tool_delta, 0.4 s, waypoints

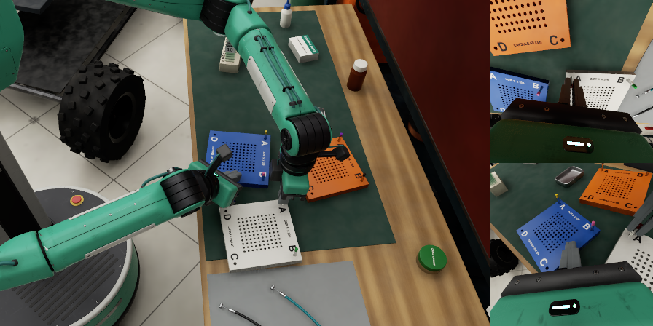R 14 864 617, 48 61 63, 79 0 -61, 0. L 119 849 556, -9 100 1, 2 1 -100, 5. Camera 1756, 3 80 60, 100 -4 0

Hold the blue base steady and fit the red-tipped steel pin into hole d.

R495500503500499500500 L485460455500500500495
